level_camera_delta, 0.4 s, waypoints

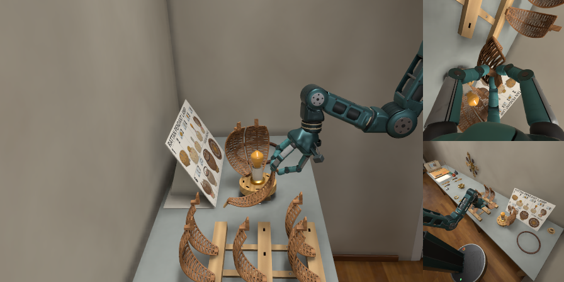R 153 631 1074, -70 72 -3, -71 -68 18, 14, tips 0 -18 151, 12 7 152, -12 7 152. Base. Camera 855, -3 44 90, 100 7 0

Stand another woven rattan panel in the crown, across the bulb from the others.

R474472510451576475486t500519489i475485482m525485482 B500500500
